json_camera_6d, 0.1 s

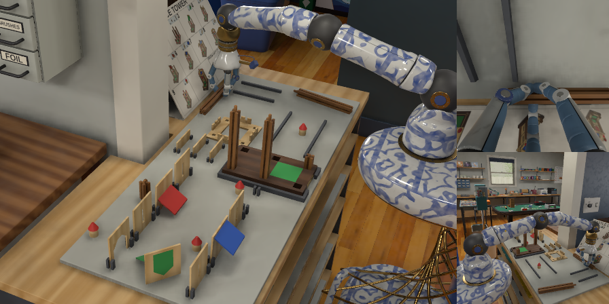R -9 -194 1986, -4 82 57, -81 30 -51, 10, tips 0 -5 147, 5 4 147, -23 14 146. Base. Camera 991, 4 -82 -57
{"arm": {"position": [-0.009, -0.194, 1.986], "rotation": [0.588, 0.479, -0.652, -0.808, 0.303, -0.506], "gripper": 0.010, "thumb": [0.000, -0.005, 0.147], "index": [0.005, 0.004, 0.147], "middle": [-0.023, 0.014, 0.146]}, "base": [0.000, 0.000, 0.000]}

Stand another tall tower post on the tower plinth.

{"arm": {"position": [-0.008, -0.208, 1.976], "rotation": [0.588, 0.481, -0.651, -0.808, 0.303, -0.506], "gripper": 0.014, "thumb": [0.000, 0.018, 0.132], "index": [-0.022, -0.013, 0.123], "middle": [0.002, -0.001, 0.131]}, "base": [0.000, 0.000, 0.000]}
